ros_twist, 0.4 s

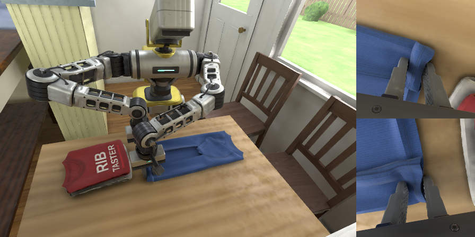R 336 -125 795, 3 6 -100, 11 -99 -6, 23. L 455 -113 795, -4 5 -100, 10 -99 -6, 23. Base. Camera 853 -151 1395, -74 23 -64, 23 97 9

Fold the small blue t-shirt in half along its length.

right_twist: {linear: {x: -0.001, y: 0.010, z: 0.001}, angular: {x: -0.01, y: 0.01, z: 0.00}}
right_gripper: {position: 0.013}
left_twist: {linear: {x: -0.001, y: 0.010, z: 0.001}, angular: {x: 0.00, y: 0.01, z: 0.00}}
left_gripper: {position: 0.013}
cmd_vel: {linear: {x: 0.000, y: 0.000}, angular: {z: 0.000}}
